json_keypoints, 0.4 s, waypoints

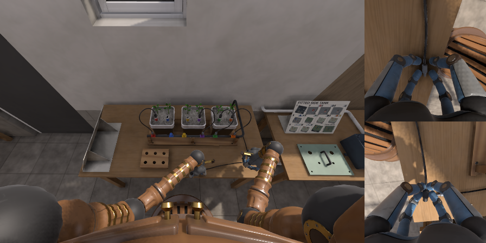R 430 -447 67, 2 20 -98, 61 -78 -14, 16, tips 0 -10 179, 14 4 179, 1 25 178, -22 -2 176. L 396 -100 10, 1 -5 -100, -57 -82 4, 36, tips 0 28 179, 28 0 179, 0 -28 179, -28 0 179. Base. Head 0 57. Camera 104 -2 1116, 54 0 -84, 0 -100 0
{"right": {"points": [427.4, -470.2, 184.5, 419.1, -432.7, 69.4, 441.3, -460.9, 64.3], "thumb": [0.0, -10.4, 179.0], "index": [14.0, 3.5, 179.0], "middle": [1.1, 25.5, 177.7], "ring": [-21.6, -1.6, 176.1]}, "left": {"points": [395.0, -93.2, 129.3, 380.4, -122.7, 10.6, 412.2, -76.7, 8.4], "thumb": [0.0, 27.8, 178.7], "index": [27.5, 0.0, 179.2], "middle": [0.0, -27.8, 178.7], "ring": [-27.8, 0.2, 178.8]}, "base": [0.0, 0.0, 0.000], "head": [0.000, 0.999]}

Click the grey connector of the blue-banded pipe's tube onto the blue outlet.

{"right": {"points": [427.3, -470.5, 184.4, 423.6, -438.7, 68.3, 436.6, -455.2, 65.3], "thumb": [0.0, -3.3, 175.1], "index": [2.9, 0.4, 173.0], "middle": [-0.5, 18.1, 174.5], "ring": [-17.7, 0.3, 174.2]}, "left": {"points": [394.8, -92.5, 124.1, 380.4, -122.6, 5.5, 412.3, -76.7, 3.2], "thumb": [0.0, 27.8, 178.3], "index": [27.4, 0.0, 179.2], "middle": [0.1, -27.7, 178.7], "ring": [-28.1, 0.2, 179.0]}, "base": [0.0, -0.1, 0.000]}
